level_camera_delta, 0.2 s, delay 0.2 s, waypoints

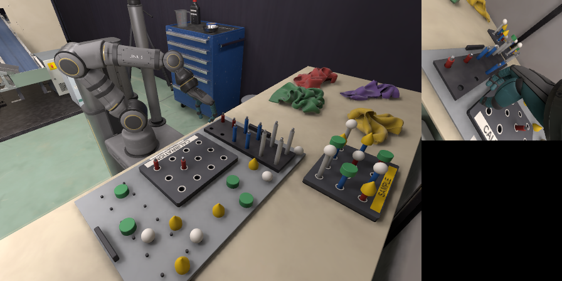R -23 414 673, -1 100 -1, 89 0 -45, 27, tips 13 20 105, 20 59 106, 6 59 106. Base. Camera 514, -1 61 79, 100 1 0

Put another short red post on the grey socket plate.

R560510580501492499499t500500500i500500500m500500500 B500500500
